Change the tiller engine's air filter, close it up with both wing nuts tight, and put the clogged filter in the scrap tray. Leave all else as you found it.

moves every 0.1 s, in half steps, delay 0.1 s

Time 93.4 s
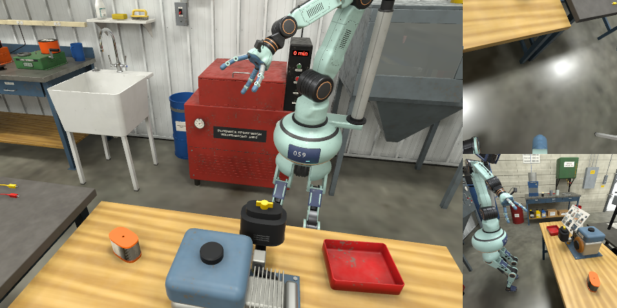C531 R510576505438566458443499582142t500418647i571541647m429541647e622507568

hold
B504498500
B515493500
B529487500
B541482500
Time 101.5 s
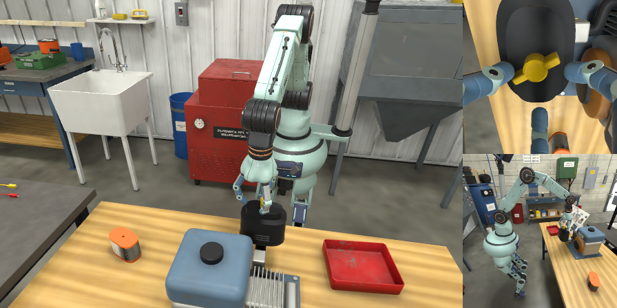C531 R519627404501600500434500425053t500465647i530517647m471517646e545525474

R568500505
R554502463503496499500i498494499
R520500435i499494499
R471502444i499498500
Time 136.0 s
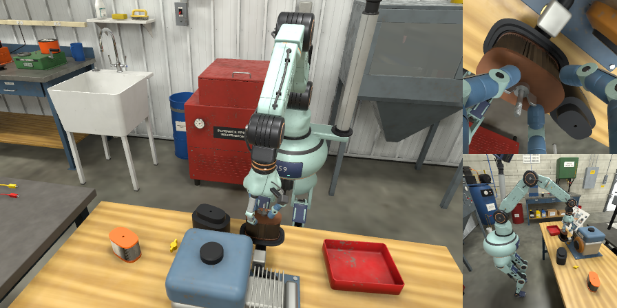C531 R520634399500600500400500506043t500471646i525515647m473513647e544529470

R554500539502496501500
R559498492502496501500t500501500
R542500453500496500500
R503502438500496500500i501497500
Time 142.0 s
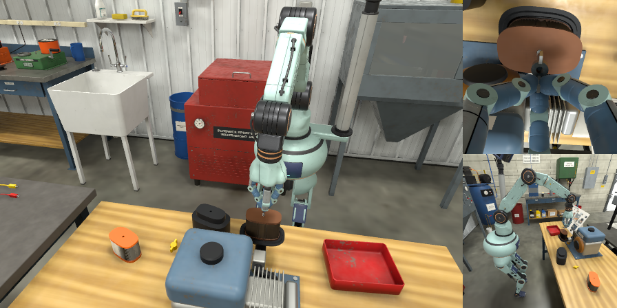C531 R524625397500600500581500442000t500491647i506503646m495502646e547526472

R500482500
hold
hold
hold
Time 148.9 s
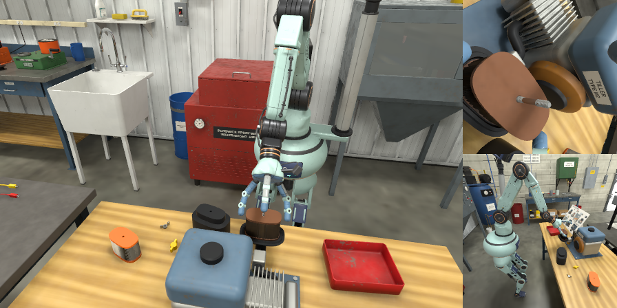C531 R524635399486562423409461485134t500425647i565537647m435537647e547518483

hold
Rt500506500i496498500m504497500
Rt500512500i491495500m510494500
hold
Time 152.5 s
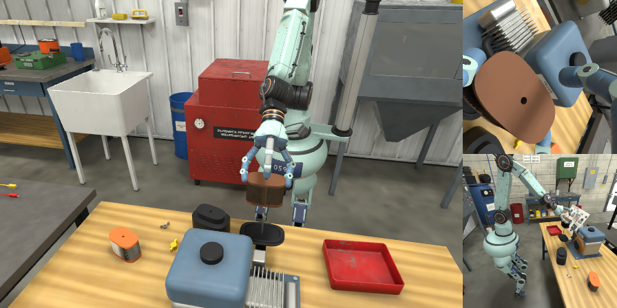C531 R524604398486562423409461485085t500438646i524514644m448534646e557507505

hold
R502500501m514480499
hold
hold
R547500520498494496500
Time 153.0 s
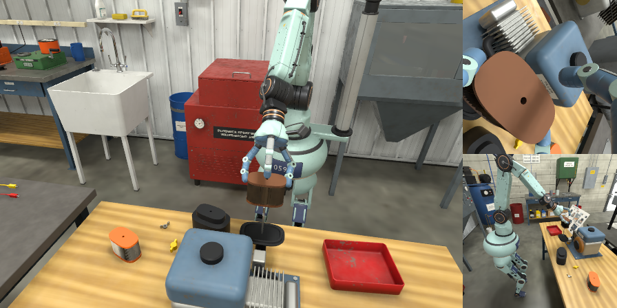C531 R524604398486562423409461485086t500438646i524514644m448534646e557507506

R593502540495490492500
R610510539495488490500
R605526521496488491500
R595546496499490490500
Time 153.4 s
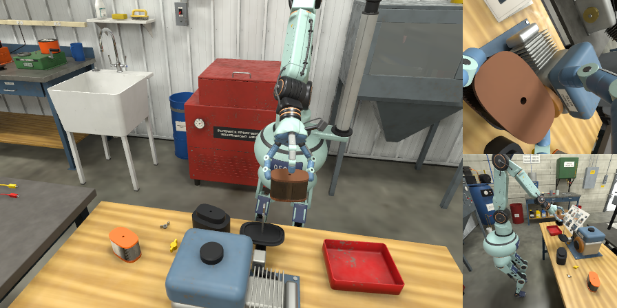C531 R543606405495560420408465480086t500438646i524514644m448534646e560505512

R592562478501490491500
R593570469503490495500m514479499
R592574466503492499500
R591574465502494501500
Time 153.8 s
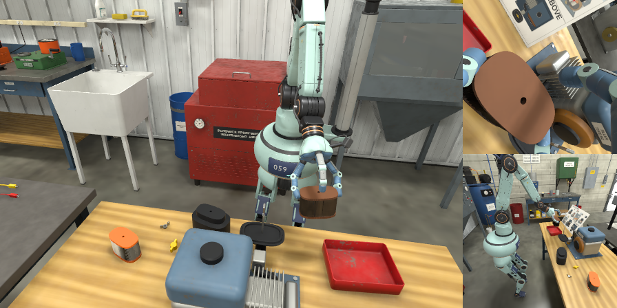C531 R563619400503561421409470473086t500438646i524514644m448534646e561508500

R591572465502494504500
R592574463502494508500
R592574463501494510500
R592574463499494509500
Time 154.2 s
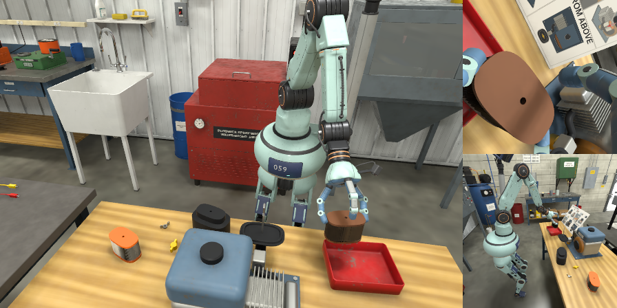C531 R583635393503562422411466470086t500438646i524514644m447533646e568517481

R584568468499494509500
R554544482
R518512495
R500498500500500500500
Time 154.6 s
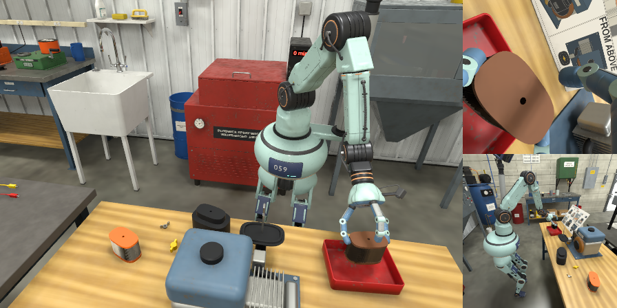C531 R597647387502562422414461467086t500438646i524514644m447533646e580529468

hold
R500500500
R500504500
R500526500500498500500
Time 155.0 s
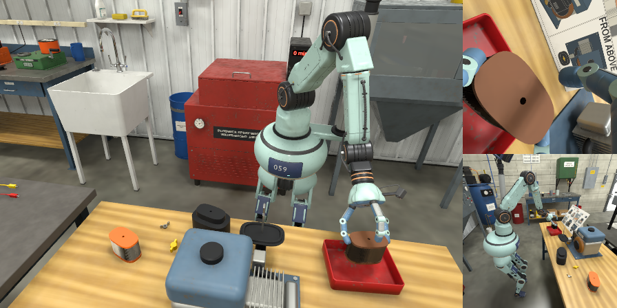C531 R597647387502562422414461467086t500438646i524514644m447533646e580529468

R499550497499498502500
R499560497
R500556500
R501540503
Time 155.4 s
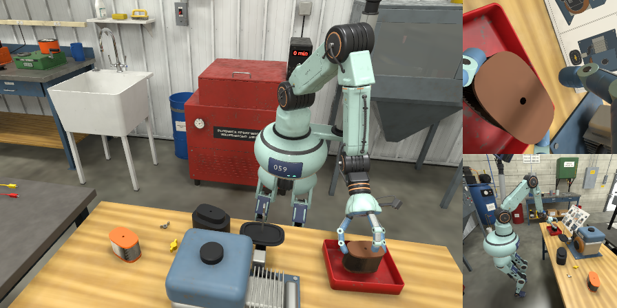C531 R597657387502562422414460467086t500438646i524514644m447533646e582535461

R501526503t500512500m513489500
Rt500504500m504495500
R500502500t500499500i501501500m499500500
Rt500496500i503502500m497500500
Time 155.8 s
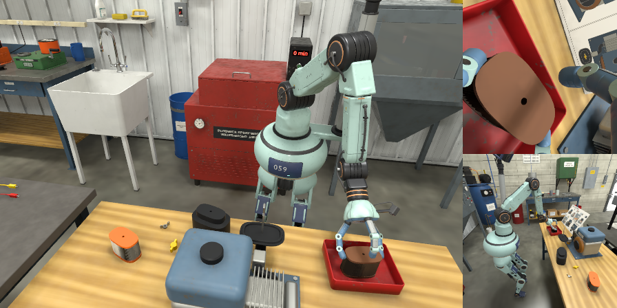C531 R597662387502562421414460467087t500438646i524514644m447535646e583540458

Rt500494500i505503500m496501500
Rt500485499i526515502m486506500
Rt500485500i536520503m483507500
Rt500493500i533519502m488505500
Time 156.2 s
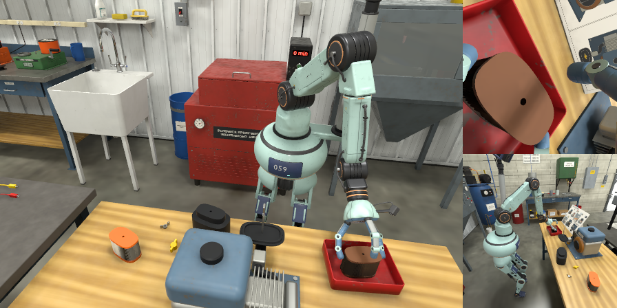C531 R597662387502562421414460467111t500427646i538522646m437539646e583540458

Rm499499501
Rt500503501m506496501
hold
hold
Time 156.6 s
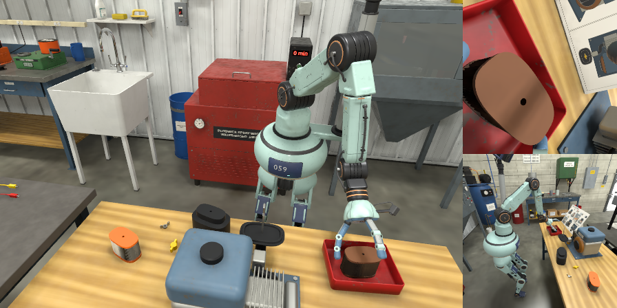C531 R597662387502562421414460467136t500424647i564537647m433539647e583540458

Rt500501500m501499500
R500498500
hold
R500496500
R500496500
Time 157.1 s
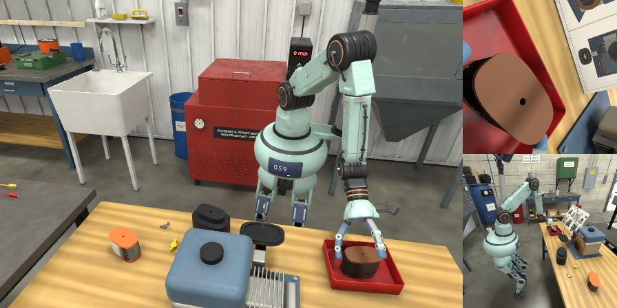C531 R597662387502562421414460467134t500425647i564537647m435538647e583540458

R500496500
hold
hold
hold
R499466513
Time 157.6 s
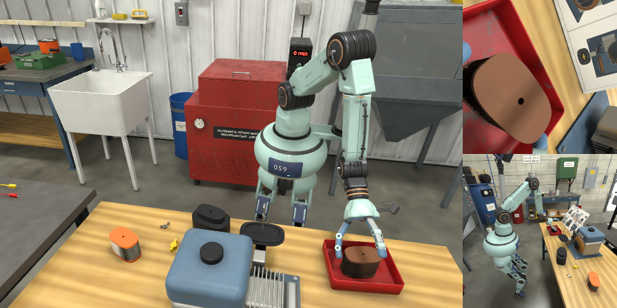C531 R597661387502562421414460467134t500425647i564537647m435538647e583540458

R497434527
R481428533500502500500
R461440532500504500500
R431456527501510498500
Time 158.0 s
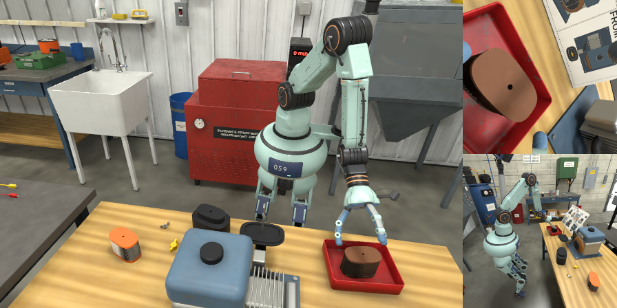C531 R595650392502562421414460467134t500425647i564537647m435538647e580530466

R407470527504514498500
R393476527502516497500
R391478526501516498500
R390478528501518498500
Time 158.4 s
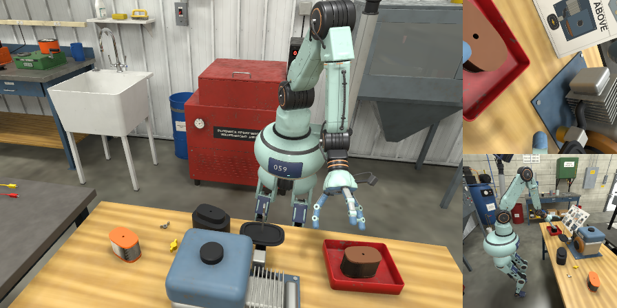C531 R576642398496563422411462474134t500425647i564537647m435538647e570522475

R390478528499518497500
R391478526499518497500
R390478528498520499500
R390478528497520498500
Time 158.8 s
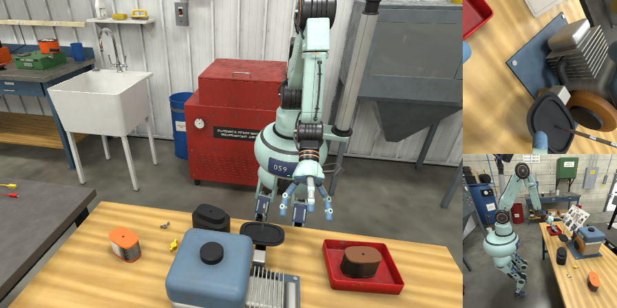C531 R552638404488563423408465486134t500425647i564537647m435538647e560517482

R390478528497518498500
R391480523497518501500
R389484522497518501500
R389492518498518499500
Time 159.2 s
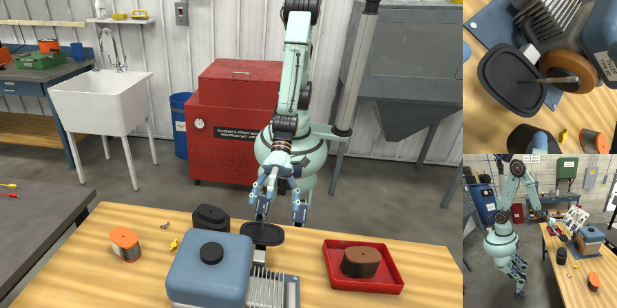C531 R528633409478561424406466499134t500425647i564537647m435538647e552514488

R387498514498518499500
R388506510500516500500
R388512505500512500500
R388518501500512500500
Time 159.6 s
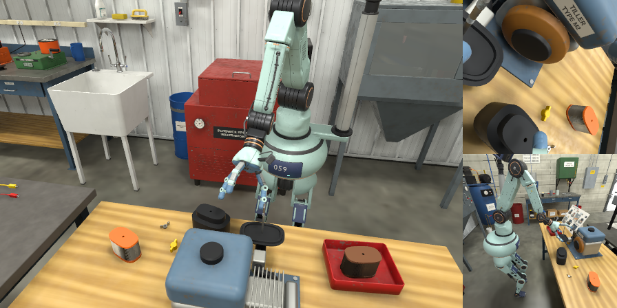C531 R503632412470561427406467511134t500425647i564537647m435538647e543516489

R388524498500510500500
R386526497499508502500
R388526498501508503500
R388528498501508503500
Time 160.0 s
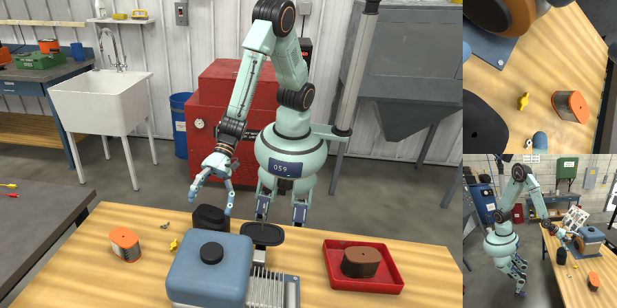C531 R478637412465561429407467517134t500425647i564537647m435538647e530523485

R387528495498506503500
R389526496497506505500
R389526496498506506500
R387528495497504508500
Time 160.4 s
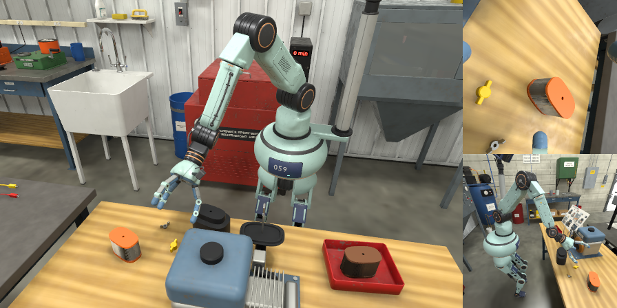C531 R453643411461560430409465522134t500425647i564537647m435538647e516533483

R387528495497504508500
R389528496496504510500
R396526496496504510500
R438516497497502508500
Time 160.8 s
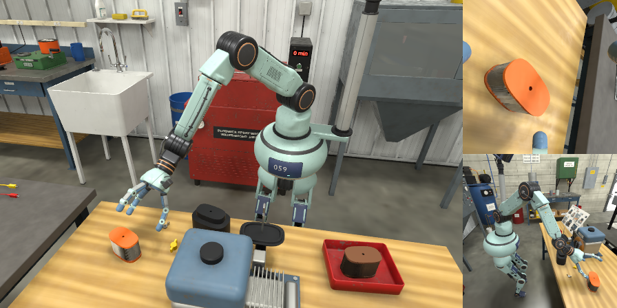C531 R428649410456556430411461525134t500425647i564537647m435538647e503547482

R478504498
hold
hold
hold
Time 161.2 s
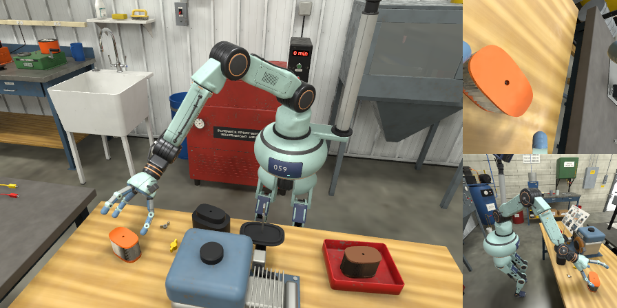C531 R420651410453554430413458526134t500425647i564537647m435538647e499553482

hold
hold
R499500497
R499500497
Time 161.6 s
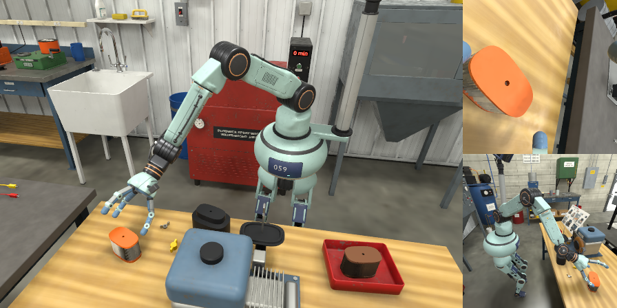C531 R420651410453554430413458526134t500425647i564537647m435538647e499552482

hold
hold
R497516489
R493534477
R492540479
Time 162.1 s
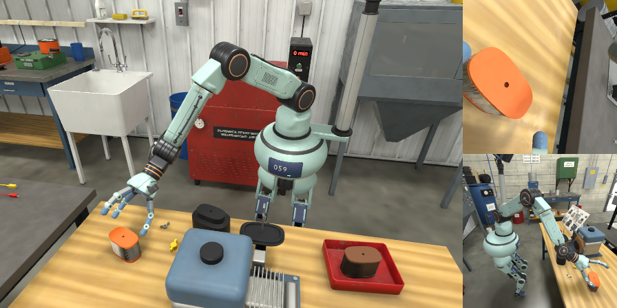C531 R419652408453554430413458526134t500425647i564537647m435538647e499554481

R494534487
R494530491
R494528494
R496518495
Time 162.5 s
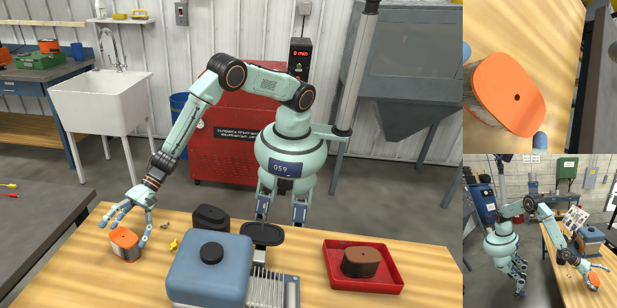C531 R418660405453554430413458526134t500425647i564537647m435538647e497561479

hold
hold
Rt500506500i495497500m504497500
Rt500512500i490494500m510494500
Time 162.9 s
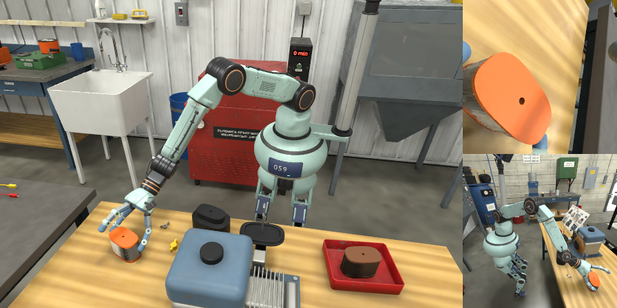C531 R418662404453554430413458526134t500425647i564537647m435538647e496564478

Ri490494500
Rt500508500i490494500m509495500
Rt500503500i490494500m499501500
Rt500492500i490494500
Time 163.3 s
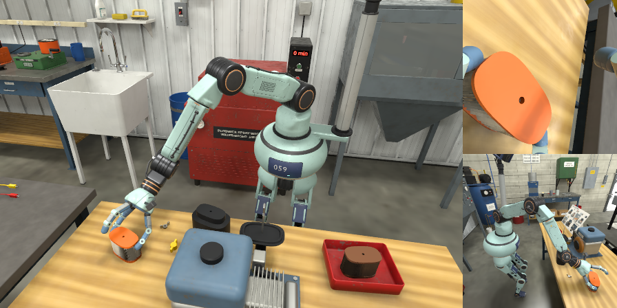C531 R418662404453554430413458526110t500436647i552530647m444533647e496564478

Ri490494500
Rt500501500i499499500m502498500
Rt500511501i495497500m510494501
Rt500509500i496498500m503498500
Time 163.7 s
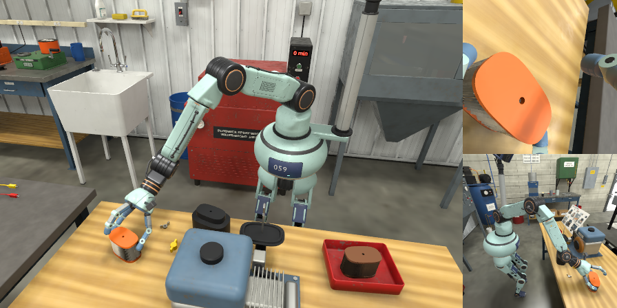C531 R418662404453554430413458526107t500432647i544525647m443533647e496564478

Rt500507500m499500500
Rt500503500m502497500
Rt500507500i493496499m511492501
Rt500510500i488493498m518488501
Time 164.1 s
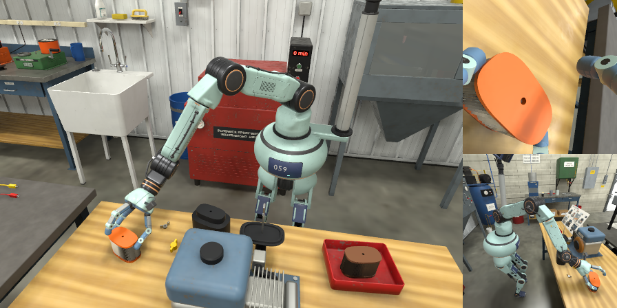C531 R418662404453554430413458526101t500438647i540523647m443534647e496564478

Rt500512500i488493498
Rt500516499i489494497m518486499
Rm516484499
Ri496498499m514483499
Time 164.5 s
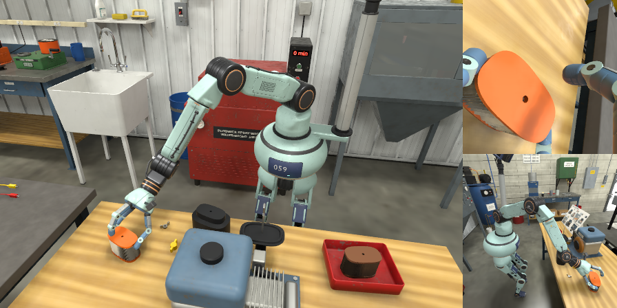C531 R418662404453554430413458526087t500439646i527515644m449536647e496564478

Rt500515500i499499500m512481499
hold
hold
hold
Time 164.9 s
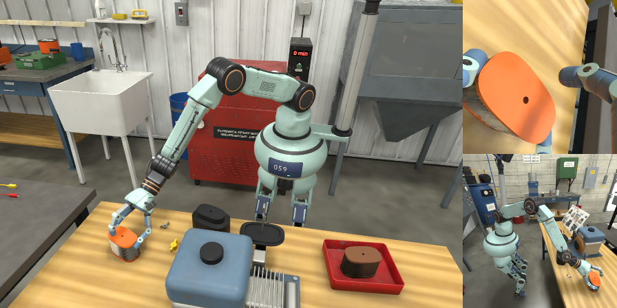C531 R418662404453554430413458526085t500440646i524514644m448536646e496564478

R501498503
hold
hold
hold
R500486500
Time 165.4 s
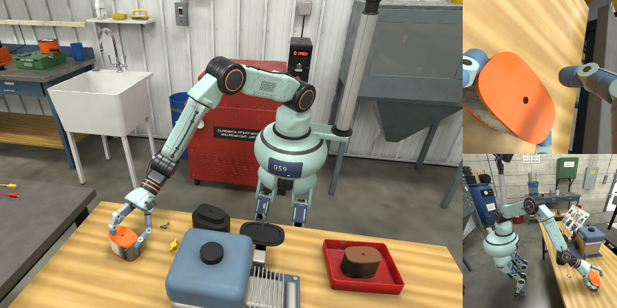C531 R418662404453554430413458526085t500440646i525514644m448536646e496563478

R500470500m513480500
R500450500
R500442500
R500460500
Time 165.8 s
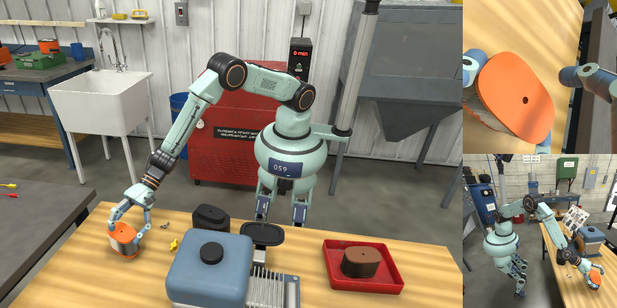C531 R418656404453554430413458526085t500440646i525514644m447535646e497559479

R500486500
hold
hold
R543478496502496497500
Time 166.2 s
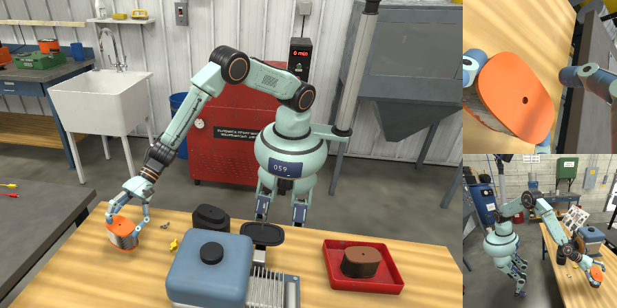C531 R418651404453554430413458526086t500440646i525514644m447535646e499555480

R586454495503494495500
R605444495505494496500
R608446494505494496500
R604448492503492495500
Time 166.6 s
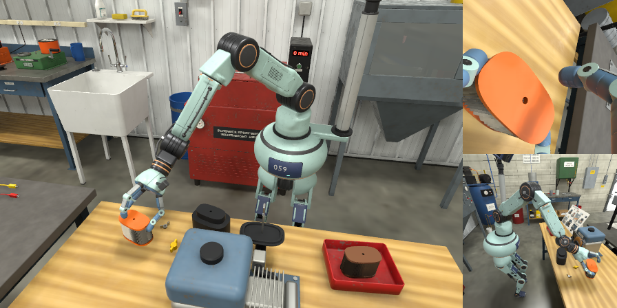C531 R432643404456556430411459522086t500440646i525514644m447535646e507544481

R601448493502492497500
R606446493504492498500
R606448493503490499500
R606448493500488500500
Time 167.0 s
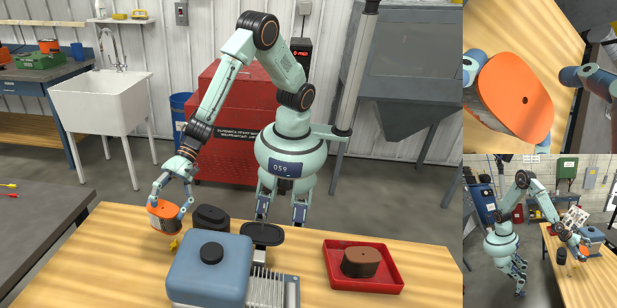C531 R455631403461559429410461517086t500440646i525514644m447535646e522529483

R606448493500488500500
R603448494500488500500
R603448494499488502500m513480500
R606448493497486501500
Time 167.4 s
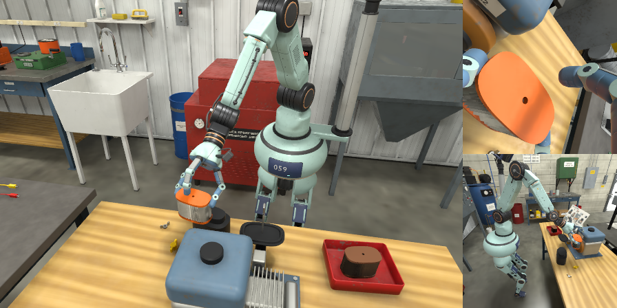C531 R477620402466558426409460510086t500440646i525514644m447535646e536518490

R605452495497486501500
R606456493497484501500
R609458493497482501500
R610462494496482500500
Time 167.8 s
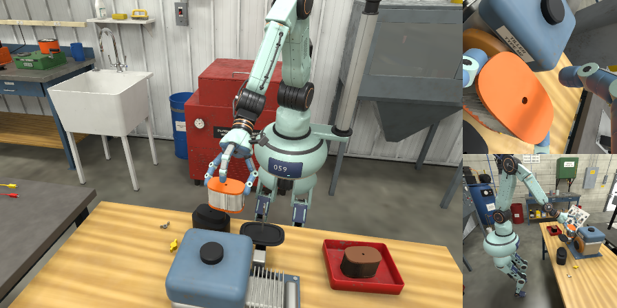C531 R500609401473556422409459502086t500440646i525514644m446534646e549510498

R606468496496482500500
R578494497497486501500
R545524496497490501500
R521546497
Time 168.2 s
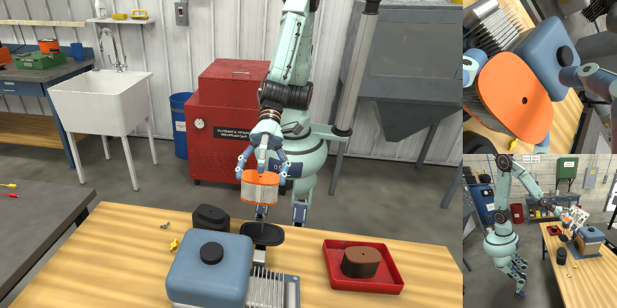C531 R521603400482554418410458492086t500440646i525514644m446534646e556507506

R507556500
R502558501
R500554500
R500534500
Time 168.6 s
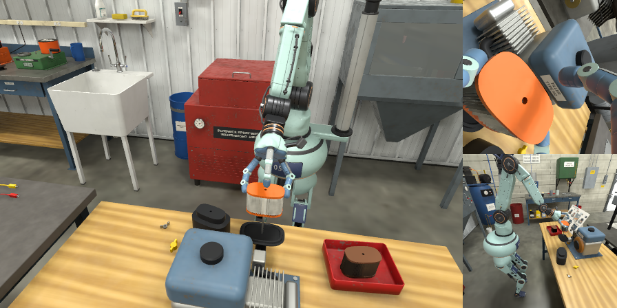C531 R524615400484553417410458491086t500440646i525514644m446534646e553510497

hold
hold
hold
R500504500
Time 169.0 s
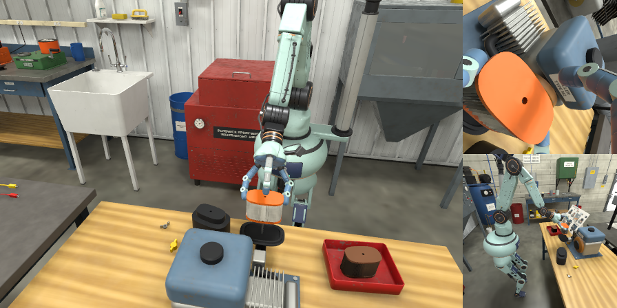C531 R524619399484553417410458491086t500440646i525514644m446534646e551512493

R500510500499498502500
R500520500
R499526502501500503500
R500530500
